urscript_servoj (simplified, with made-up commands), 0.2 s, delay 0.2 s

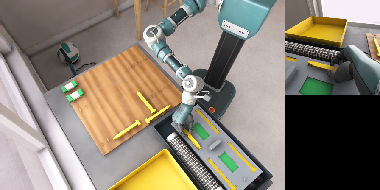R joints 68 22 -80 94 26 -62 110, 636 103 65, 22 56 -80, 95 -32 3, 2, tips 15 35 124, 16 59 125, 7 45 63, -10 42 56, -22 41 51. Torso joints 597. Base. Camera 1013 168 1005, -38 -32 -87, -60 80 -3
servoj([1.1843, 0.3904, -1.3888, 1.6463, 0.4568, -1.0857, 1.9282])
rq_move(249)
set_thumb([0.015, 0.035, 0.124])
set_index([0.016, 0.059, 0.125])
set_middle([0.007, 0.045, 0.063])
set_ring([-0.010, 0.042, 0.056])
set_little([-0.022, 0.041, 0.051])
set_torso([0.597])
set_base([0.000, 0.000, 0.0000])

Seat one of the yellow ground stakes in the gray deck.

servoj([1.2051, 0.3934, -1.3903, 1.6445, 0.4985, -1.0840, 1.9203])
rq_move(255)
set_thumb([0.016, 0.044, 0.121])
set_index([0.017, 0.050, 0.122])
set_middle([0.007, 0.045, 0.062])
set_ring([-0.011, 0.043, 0.056])
set_little([-0.021, 0.041, 0.051])
